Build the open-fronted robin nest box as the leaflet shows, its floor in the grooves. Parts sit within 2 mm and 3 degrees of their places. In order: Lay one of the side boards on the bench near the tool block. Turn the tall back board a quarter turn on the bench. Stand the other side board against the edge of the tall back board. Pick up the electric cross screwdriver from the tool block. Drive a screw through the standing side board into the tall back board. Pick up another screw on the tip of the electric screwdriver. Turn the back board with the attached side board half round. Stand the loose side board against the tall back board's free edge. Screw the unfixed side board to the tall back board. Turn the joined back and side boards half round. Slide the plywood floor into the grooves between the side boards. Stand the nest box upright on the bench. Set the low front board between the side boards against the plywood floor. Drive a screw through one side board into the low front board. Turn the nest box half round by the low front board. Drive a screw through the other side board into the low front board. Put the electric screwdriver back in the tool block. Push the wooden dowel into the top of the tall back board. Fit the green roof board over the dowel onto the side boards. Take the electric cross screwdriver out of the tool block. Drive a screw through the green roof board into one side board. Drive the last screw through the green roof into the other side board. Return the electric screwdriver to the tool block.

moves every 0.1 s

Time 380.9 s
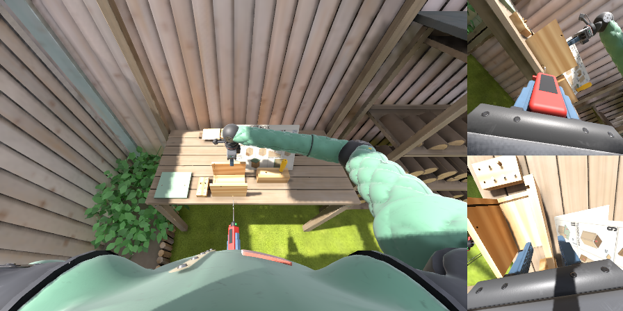C552 R499683379499600500498500600050e617617337 L502717290498501600570429502042e385674241 E500552

hold
R501503498
R501508497
R501516497
R501521497
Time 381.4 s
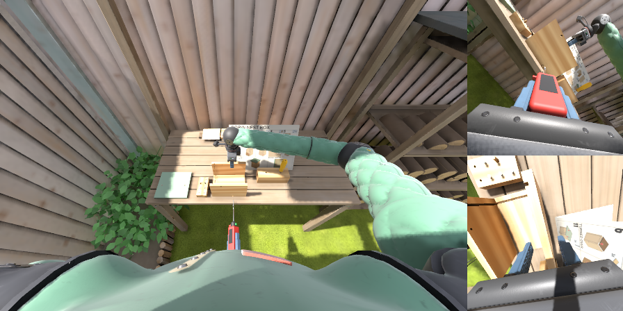C552 R499689378499600500498500600050e617618336 L502717290498501600570429502042e385674241 E500552

R501524498
R500525499e494508498
R500526499
R500525499
R500520499
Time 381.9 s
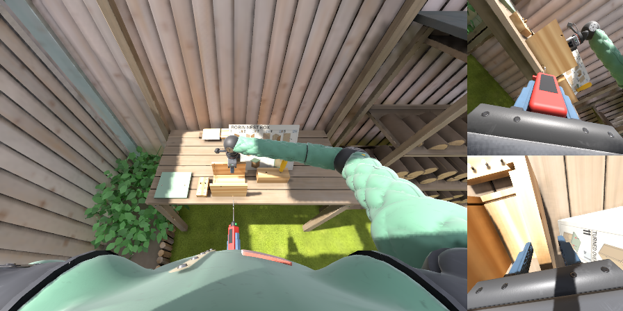C552 R499701378500600500499500600050e615623334 L502717290498501600570429502042e385674241 E500552

R500515499
R500508499
hold
R500499499
R500499499500500500460
R500499499500500499460
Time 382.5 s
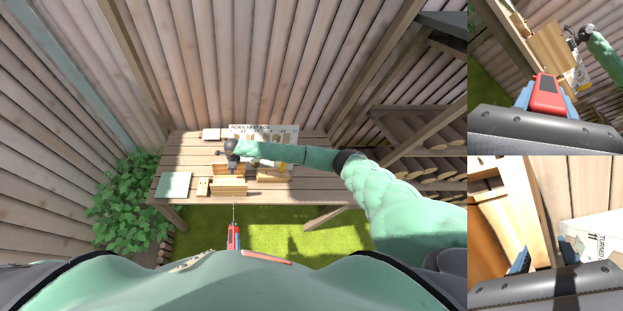C552 R499706378499600500498500600050e614625333 L502717290498501600570429502042e385674241 E500552

R500498499500500500460
R500498499501500500471
hold
hold
hold
